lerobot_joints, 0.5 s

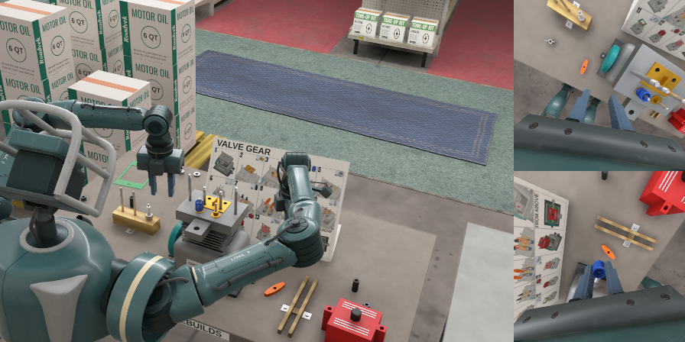R joints 113 46 -112 76 -74 88 -99, 541 -323 188, 1 0 -100, -81 -58 -1, 21. L joints 120 12 -99 85 118 -90 88, 438 -1 275, 3 0 -100, 29 -96 0, 35. Torso joints 284. Base. Camera -645 -714 1165, 78 32 -54, 41 -91 5
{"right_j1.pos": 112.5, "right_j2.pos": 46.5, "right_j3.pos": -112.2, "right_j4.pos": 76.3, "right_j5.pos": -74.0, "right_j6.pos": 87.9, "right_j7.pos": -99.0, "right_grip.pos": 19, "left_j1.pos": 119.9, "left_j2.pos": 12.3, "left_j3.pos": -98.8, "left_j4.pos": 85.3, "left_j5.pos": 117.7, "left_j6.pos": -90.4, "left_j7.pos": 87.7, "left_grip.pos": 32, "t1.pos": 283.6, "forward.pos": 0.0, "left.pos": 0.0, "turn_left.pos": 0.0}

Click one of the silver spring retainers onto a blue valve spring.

{"right_j1.pos": 124.0, "right_j2.pos": 48.3, "right_j3.pos": -107.4, "right_j4.pos": 89.1, "right_j5.pos": -68.1, "right_j6.pos": 99.1, "right_j7.pos": -99.1, "right_grip.pos": 0, "left_j1.pos": 118.3, "left_j2.pos": 34.1, "left_j3.pos": -103.4, "left_j4.pos": 106.8, "left_j5.pos": 112.1, "left_j6.pos": -86.3, "left_j7.pos": 86.1, "left_grip.pos": 32, "t1.pos": 283.4, "forward.pos": 0.0, "left.pos": -0.1, "turn_left.pos": 0.0}
